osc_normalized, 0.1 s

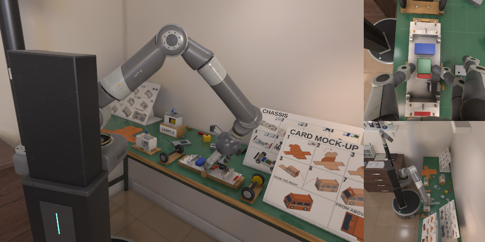R 245 -452 52, 21 42 -88, 90 -43 1, 41, tips 0 -34 176, 30 99 175, 0 30 178, -30 97 176. Base. Camera -641 -450 539, 93 15 -33, 19 -98 7

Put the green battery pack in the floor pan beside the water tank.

[0.000, 0.000, 0.049, 0.000, 0.000, 0.000, 0.44, 0.000, 0.000, 0.000, 0.000, 0.046, -0.028, 0.000, 0.000, 0.000, 0.000, 0.047, -0.028, 0.000, 0.000, 0.000]
